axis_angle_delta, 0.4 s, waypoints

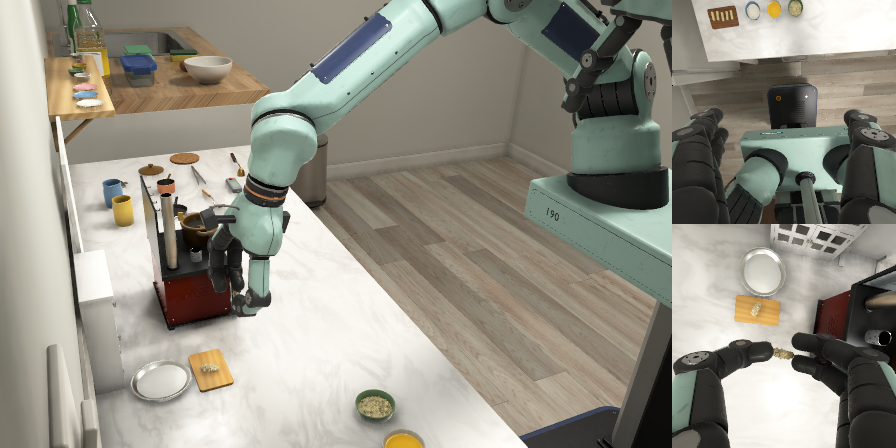R 782 -201 93, 26 -12 -96, 7 -99 14, 21, tips 0 -24 158, 15 18 159, -15 20 161. L 361 70 415, 0 0 -100, 0 -100 0, 152, tips 0 92 177, 15 -91 178, -15 -91 178. Camera 966 552 613, -38 -81 -45, -91 41 4

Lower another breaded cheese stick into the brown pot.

right position: -0.6 -7.4 5.7; rotation: 0.34 0.27 0.90 5.8; gripper: 1.8; thumb: 0.0 0.2 -0.1; index: 0.0 0.0 0.0; middle: 0.0 -0.3 -0.1
left position: 0.0 0.0 0.0
